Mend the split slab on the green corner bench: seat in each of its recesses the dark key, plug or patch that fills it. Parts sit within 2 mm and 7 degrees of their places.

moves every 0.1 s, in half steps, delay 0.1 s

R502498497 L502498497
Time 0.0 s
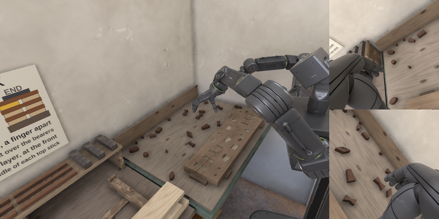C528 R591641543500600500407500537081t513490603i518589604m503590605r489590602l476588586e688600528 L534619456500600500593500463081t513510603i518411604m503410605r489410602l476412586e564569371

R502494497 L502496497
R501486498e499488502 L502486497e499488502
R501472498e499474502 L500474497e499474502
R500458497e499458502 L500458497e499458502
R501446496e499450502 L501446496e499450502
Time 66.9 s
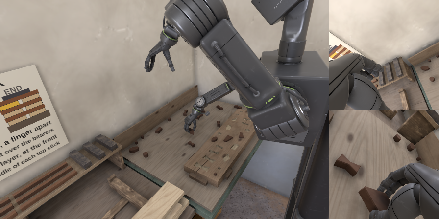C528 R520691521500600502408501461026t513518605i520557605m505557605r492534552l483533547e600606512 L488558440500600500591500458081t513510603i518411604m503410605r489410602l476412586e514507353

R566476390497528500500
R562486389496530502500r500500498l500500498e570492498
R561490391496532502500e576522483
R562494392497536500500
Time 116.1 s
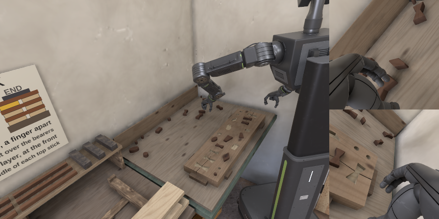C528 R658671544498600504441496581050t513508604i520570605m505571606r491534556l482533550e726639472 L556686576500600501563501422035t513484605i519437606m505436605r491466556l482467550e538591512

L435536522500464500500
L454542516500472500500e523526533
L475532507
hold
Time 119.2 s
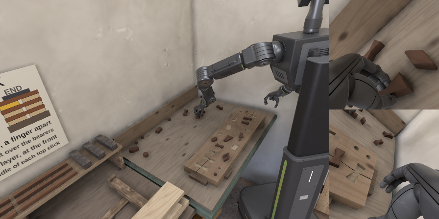C528 R658671544498600504441496581050t513508604i520570605m505571606r491534556l482533550e726639472 L543699581500600500579500439010t513472604i520450606m505449605r492466549l482467545e544599519

L564434479500538500500
L576452476500544500500t503484495r500499499l500499499
L585468474502546501500e487480483
L585480474502546501500
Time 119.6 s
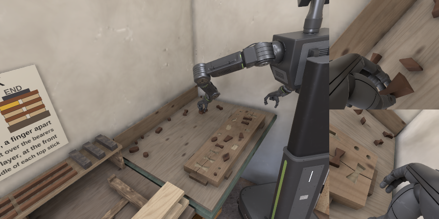C528 R658671544498600504441496581050t513508604i520570605m505571606r491534556l482533550e726639472 L552688578499600500566500425010t513472605i520450606m505449605r492465548l482466543e539592513

L587486474500546500500
L586492473500546500500
L586496473500546500500
L586498473501546498500
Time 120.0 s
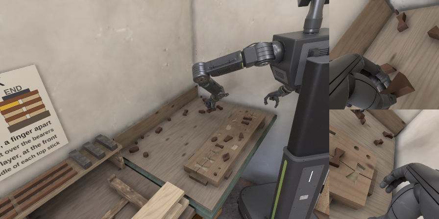C528 R658671544498600504441496581050t513508604i520570605m505571606r491534556l482533550e726639472 L566685574499600501544501410010t514472605i520450606m505449605r492465547l482465543e538591512

L586498473501546498500
L585498474501546498500e504506508
L585498474500546500500e505504513
L585498474500546500500e508508516
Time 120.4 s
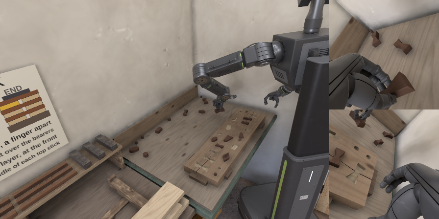C528 R658671544498600504441496581050t513508604i520570605m505571606r491534556l482533550e726639472 L580685570499600501518502402010t514472605i520450606m505449605r492465547l482465543e539592512

L587498474500546500500e510510517
L586500473503546500500e512512518
L585498474503546500500
L585498474501546498500
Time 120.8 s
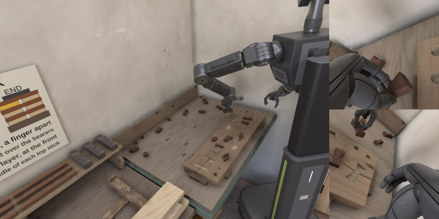C528 R658671544498600504441496581050t513508604i520570605m505571606r491534556l482533550e726639472 L593685566499600502495502400010t514472605i520450606m505449605r492465547l482465543e540594515

L585498474500546500500t500484494r499499499
L586500473500548500500
L585500474501546498500
L585500474501546498500t501486495i498508497m499506497e525512540
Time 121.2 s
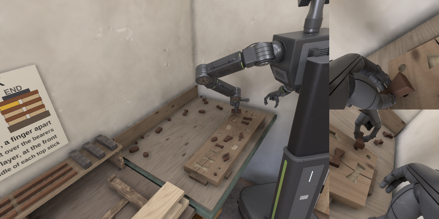C528 R658671544498600504441496581050t513508604i520570605m505571606r491534556l482533550e726639472 L609685561500600503465503407010t513472605i520450606m505449605r491464547l482465543e543596519

L585500474501546498500t501489497i499506498m500505498e528508547
L583502473500546500500
L579504475500544500500t501487496
L570508478500538500500
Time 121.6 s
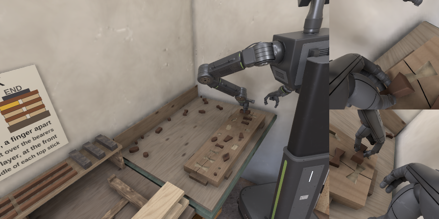C528 R658671544498600504441496581050t513508604i520570605m505571606r491534556l482533550e726639472 L623685557501600503441503420011t513473605i520450606m506449605r491464547l482465542e548598526

L554510482501528498500
L533508489498518499500
hold
hold
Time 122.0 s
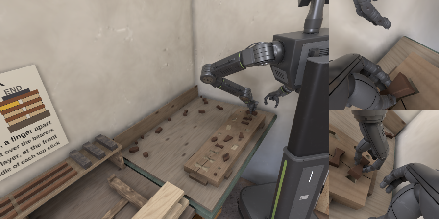C528 R658671544498600504441496581050t513508604i520570605m505571606r491534556l482533550e726639472 L633687554502600503427504432010t513473605i520450606m506449605r491464547l482465542e553601532

hold
hold
hold
L501506498505498503500
L503514500507496507500
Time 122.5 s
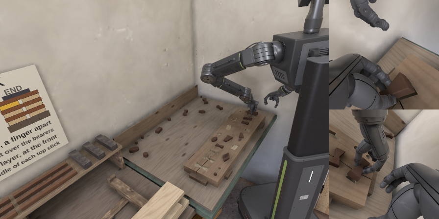C528 R658671544498600504441496581050t513508604i520570605m505571606r491534556l482533550e726639472 L633687554502600502426503433010t513473605i520450606m506449605r491464547l482465542e554600533

L504518501
L504516501
L502514501
L501512498
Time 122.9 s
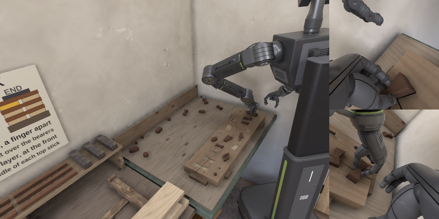C528 R658671544498600504441496581050t513508604i520570605m505571606r491534556l482533550e726639472 L633690555499600505427503432010t513473605i520450606m506449605r491464547l482465542e555603532

hold
Lt502486496i498506498m499506497
L501506498t502485495i498507498m499507497
Lt503483494i498508497
Lt503484494
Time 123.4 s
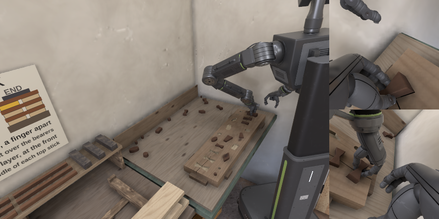C528 R658671544498600504441496581050t513508604i520570605m505571606r491534556l482533550e726639472 L633691555499600505427503432010t513472605i519450605m506449605r491464547l482465542e555604532

Lm499507497
L501502498t501492498i500504499m500504499
L501500498t500500501i500500501m500501500
L501498498t500501500i500499500m500499500
Lt500501500i500498500m500498500
L500494497t500502499i500498499m500497499
L500488497t500502500i500497500m500497500
L501478498t500508500i500491500m500492500r500501503l500501503e496482509
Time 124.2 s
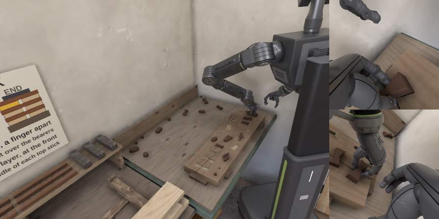C528 R658671544498600504441496581050t513508604i520570605m505571606r491534556l482533550e726639472 L633691555499600505427503432015t512475605i519448606m506447605r491464547l482465542e555604532

L503466500t500512500i500486500m500487501
L515466513500500497500t500516500i500484500m500484500r500502506l501502505
L534478534500500490500m500490500r500501503l501501503
L543490540499502487500t500507500
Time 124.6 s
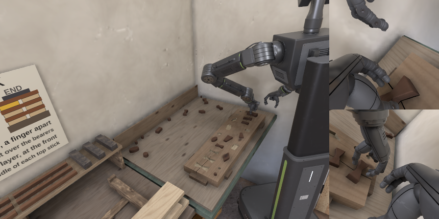C528 R658671544498600504441496581050t513508604i520570605m505571606r491534556l482533550e726639472 L634686555499600505427503432038t512485605i519436606m506434606r491465550l481466546e555601534

L532498528r500500502l500500501
Ll500500501
L504498501
Lr500500502l500500501
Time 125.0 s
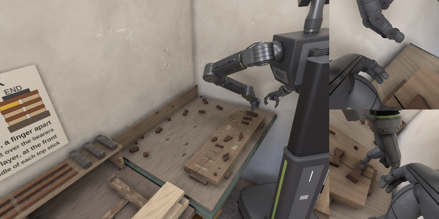C528 R658671544498600504441496581050t513508604i520570605m505571606r491534556l482533550e726639472 L639685561505600505426507433050t512492605i519430606m506430605r491466553l482467548e558601537

Ll501500501
Ll501500501
Ll501500501
L500502500l500500501
hold
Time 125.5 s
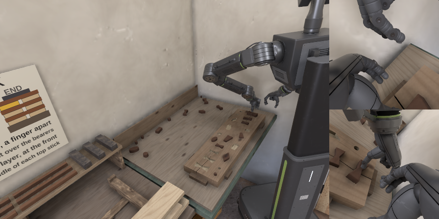C528 R658671544498600504441496581050t513508604i520570605m505571606r491534556l482533550e726639472 L639685561505600505427507433050t512492605i519430606m506430605r491466555l482467549e558601537

hold
hold
L501504498
L501512498
L501520498
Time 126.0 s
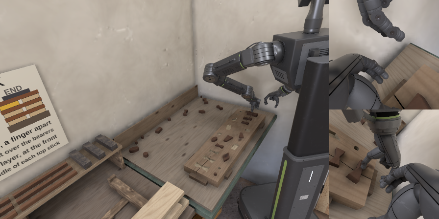C528 R658671544498600504441496581050t513508604i520570605m505571606r491534556l482533550e726639472 L639686561505600505427507433050t512492605i519430606m506430605r491466555l482467550e558601537

L500526497
L500534497t501498500
L500536500t501495500
L498536499t502494500
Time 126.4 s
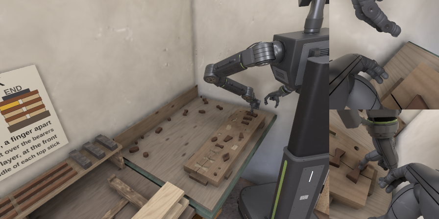C528 R658671543498600504441495581050t513508604i520570605m505571606r491534556l482533550e726639472 L639688560504600504426506433053t511495604i519430606m506430605r491466555l482467550e559603537

hold
Lt504494501
hold
hold
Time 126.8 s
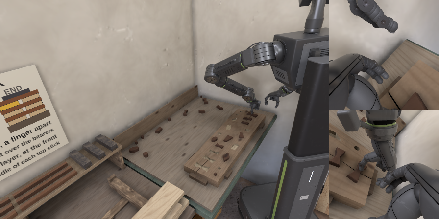C528 R658671543498600504441495581050t513508604i520570605m505571606r491534556l482533550e726639472 L639689560503600503426504433049t511492603i519430606m506430605r491466555l482467550e560603537

Lt505497502
L499524502
hold
L499526502t506498502
L499528502
hold
Lt506499501
L499530502505498493500
Lt507499501
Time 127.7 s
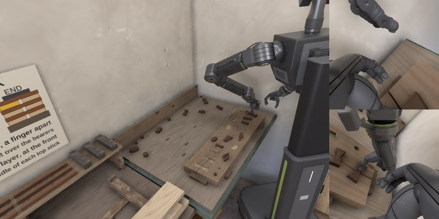C528 R658671543498600504441495581050t513508604i520570605m505571606r491534556l482533550e726639472 L639689560502600503426503433049t511491604i519430606m506430605r491466555l482467550e560603538

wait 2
L488504506505498493500e486506482
L472482512505494493500t508500502e471486479
L439474527505490493500t507501501e452468468
L408472535503486495500t501502500e443458459
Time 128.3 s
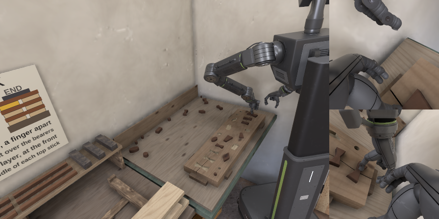C528 R658671544498600504441495581050t513508604i520570605m505571606r491534556l482533550e726640472 L637689561503600503427504432047t517490605i519430606m506430605r491466555l482467550e558602537

L387482542503482500500t495501499
L378490543500482500500t494501499
L377494548499480502500
L378498550498482503500
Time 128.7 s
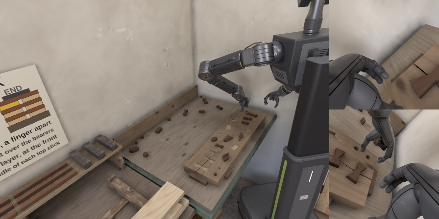C528 R658671544498600504441495581050t513508604i520570605m505571606r491534556l482533550e726640472 L623685567504600504433506426049t516491605i519430606m506430605r491466555l482467550e549595530

L378498550498482503500
L379500549498482503500
L379498549499480502500
L379498549499480502500
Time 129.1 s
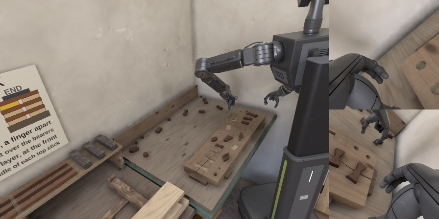C528 R658671544498600504441496581050t513508604i520570605m505571606r491534556l482533550e726640472 L602685576503600503441504420049t513492605i519430606m506430605r491466555l482467550e543589525

L377500548499480502500
L379500549498482503500
L379504549498482503500
L382506548498482503500
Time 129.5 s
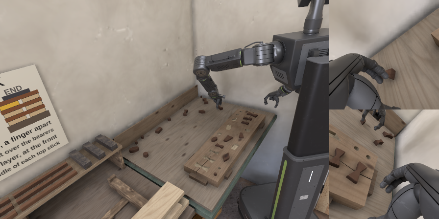C528 R658671544498600504441496581050t513508604i520570605m505571606r491534556l482533550e726639472 L581685584502600502450503413049t513492605i519430606m506430605r491466555l482467550e542585524

L383516547498482503500
L393526544499482502500
L415538533499486502500
L446544520500490503500
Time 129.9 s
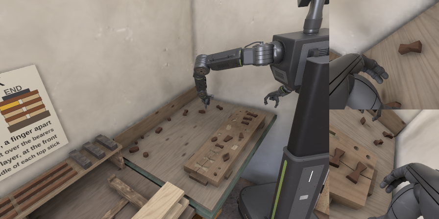C528 R658671544498600504441496581050t513508604i520570605m505571606r491534556l482533550e726639472 L560687593501600500460501409049t513492605i519430606m506430605r491466555l482467550e544585528

L474534509
hold
hold
hold
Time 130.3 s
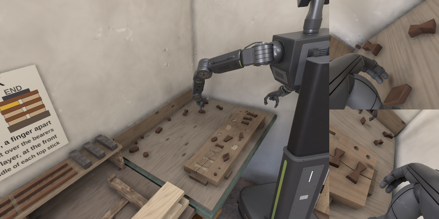C528 R658671544498600504441496581050t513508604i520570605m505571606r491534556l482533550e726639472 L550694597500600500465500406049t513492605i519430606m506430605r491466555l482467550e548592530

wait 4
L504498498
hold
hold
hold
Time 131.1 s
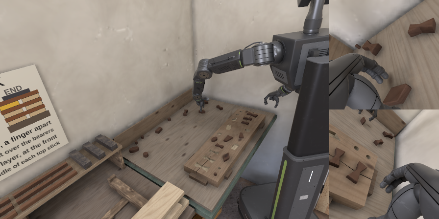C528 R658671544498600504441496581050t513508604i520570605m505571606r491534556l482533550e726639472 L551694597500600500465500406049t513492605i519430606m506430605r491466555l482467550e548592530

L503516500t499498500i500502500m500503500
L504532501498500499500t499496500i500504500m500505500
L506536499
L504524501t500496500i500505500m500505500
L503510500t500496500i500505500m500505500
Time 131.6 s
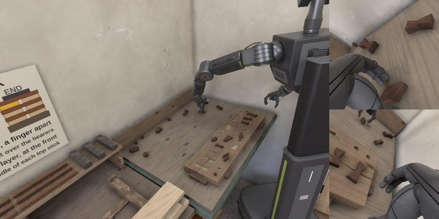C528 R658671544498600504441496581050t513508604i520570605m505571606r491534556l482533550e726639472 L551698597500600499465500406043t512489605i519433606m506434605r491466555l482467550e550596531

L501502498t500496500i500505500m500505500
Lt500496500i500506500m500505500
Lt500495500i500506500m500505500
Lt500495500i500506500m500505500
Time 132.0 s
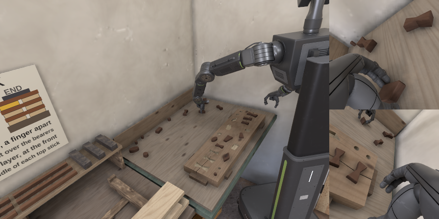C528 R658671544498600504441496581050t513508604i520570605m505571606r491534556l482533550e726639471 L551700597500600499465500406033t512485605i519439606m506439605r491466555l482467550e551598532

Lt500495500i500506500m500505500
Lt500495500i500506500m500505500
Lt500494500i500506500m500505500
Lt500497499i500502499m500501499
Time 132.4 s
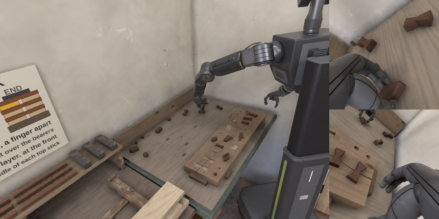C528 R658671544498600504441496581050t513508604i520570605m505571606r491534556l482533550e726639472 L551700597500600499465500406023t513480605i520445606m506445606r491466555l482467550e551598532

Lt501491498i500504498m500503498r500500499l500500499
Lt501486496i499506497m499505497r500500497l501500498e498510489
Lt501485496i499507498m499506498e496514482
Lt501485496i499508498m499507498l501499498e493520475
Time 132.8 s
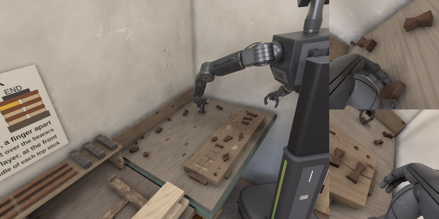C528 R658671544498600504441496581050t513508604i520570605m505571606r491534556l482533550e726639472 L551700597500600499465500406020t513479605i520447605m506446605r491466554l482467549e551598531

Lt501488497i499507498m500506498r500500498l501500498e495520477
Lt501490498i499506499r500500498e496522475
Lr500500498l500500498e497524473
Lm500505498r500500498l500500498e499526474
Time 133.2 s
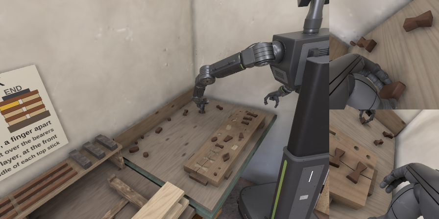C528 R658671544498600504441496581050t513508604i520570605m505571606r491534556l482533550e726639471 L551700597500600499465499406020t512478604i520447605m505446605r491466552l483467547e550601527

Lr500500498e500526473
Le503528472
Lr500499498l500499498e505532472
Le508534471
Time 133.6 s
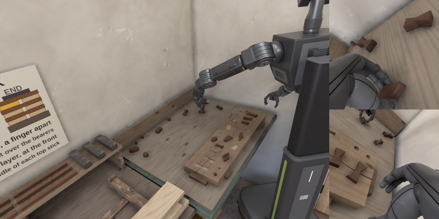C528 R658671544498600504441496581050t513508604i520570605m505571606r491534556l482533550e726639472 L551700597501600499465500406020t512479605i520447606m505446605r492466549l482467545e550606523

Le513538472
L503498500e515540472
Le520544472
Lt502489497r500499499l500499500e526546474
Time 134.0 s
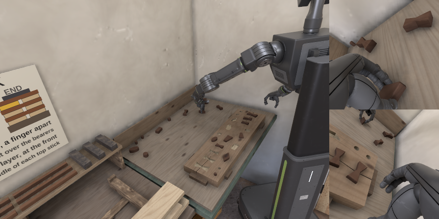C528 R658671544498600504441496581050t513508604i520570605m505571606r491534556l482533550e726639472 L551700597501600499465499406020t512479605i520447606m505446605r492465548l482466543e552612518

Le532548476
L500498497e531542480
hold
hold
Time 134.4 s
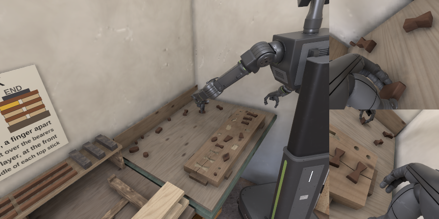C528 R658671544498600504441496581050t513508604i520570605m505571606r491534556l482533550e726639472 L551700597501600499465499406020t513479604i520447606m505446605r492464547l482465543e556619514

hold
hold
hold
Le511510498
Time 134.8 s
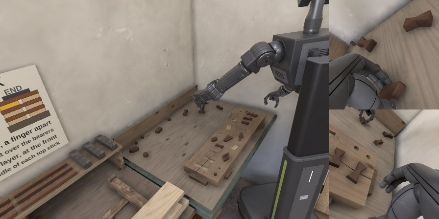C528 R658671544498600504441496581050t513508604i520570605m505571606r491534556l482533550e726639472 L551700597500600499465500406020t513479604i520447606m505446605r492464547l482465543e557621513

Le522522496
Lt500491498r500499500e533530494
Le537532497
Le540532499
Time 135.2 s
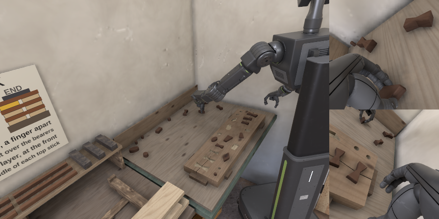C528 R658671544498600504441496581050t513508604i520570605m505571606r491534556l482533550e726639472 L551700597501600499465500406018t514478604i520448606m505446605r492464547l482465543e560624513

Le540530502
hold
Le520514502
hold
